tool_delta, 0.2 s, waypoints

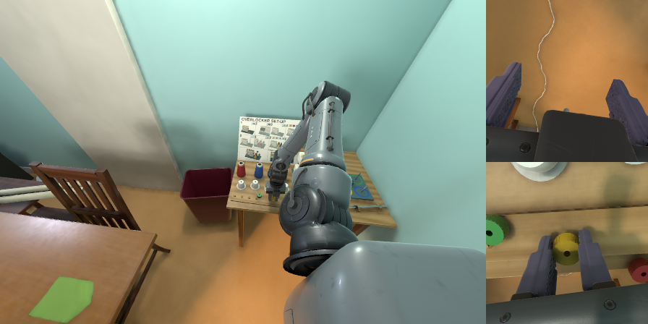R 165 760 505, 0 100 0, 100 0 -3, 27. L -302 790 -54, 0 100 0, 7 0 100, 94. Base. Head -86 44. Camera 799, 0 69 72, 100 0 0

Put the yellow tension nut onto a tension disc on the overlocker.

R515514462500500490473 L500501500 B500500500
